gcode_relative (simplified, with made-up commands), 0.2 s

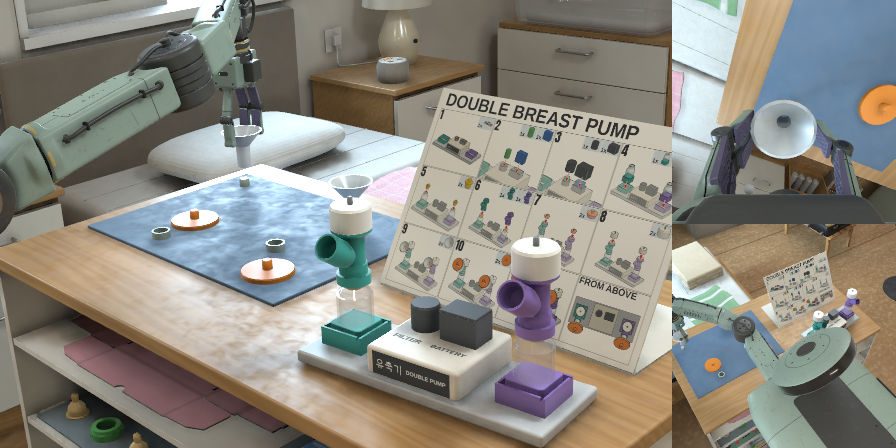R 859 223 114, 2 0 -100, -92 -39 -2, 73. Base. Camera -294 -1266 634, 63 69 -35, 72 -69 -5

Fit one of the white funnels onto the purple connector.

G91 G1 X-13.2 Y-28.3 Z35.8 A0.2 B-2.7 C0.0 S64.2
